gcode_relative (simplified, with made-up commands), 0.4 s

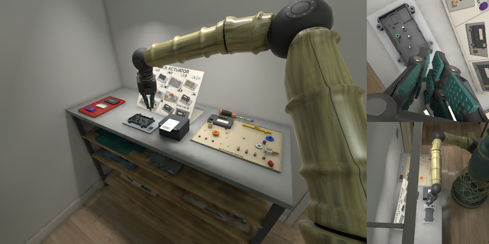R 853 32 143, 30 2 -95, 10 -99 1, 8. Base. Camera 138 -16 490, 82 -14 -55, -17 -98 0

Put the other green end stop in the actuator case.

G91 G1 X53.8 Y83.1 Z-25.7 A0.0 B0.0 C0.0 S0.0
